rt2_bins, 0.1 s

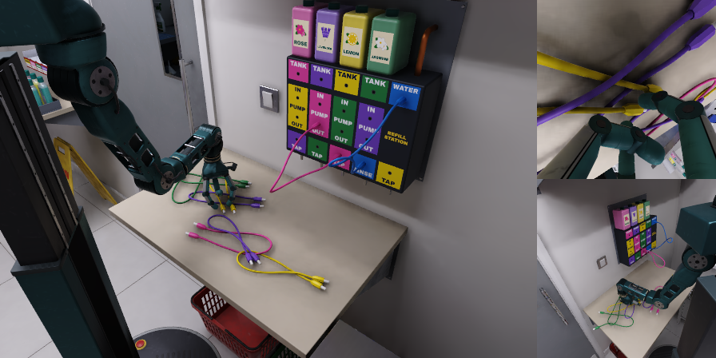R 327 231 915, 10 -59 -80, 13 -79 59, 37, tips 0 30 106, 22 13 152, -23 13 152. Base. Camera 338 -815 1713, 12 82 -56, 99 -16 -2

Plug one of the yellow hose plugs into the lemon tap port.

0 127 128 127 128 128 128 192 128 128 128 128 128 128 128 128 128 128 128 128
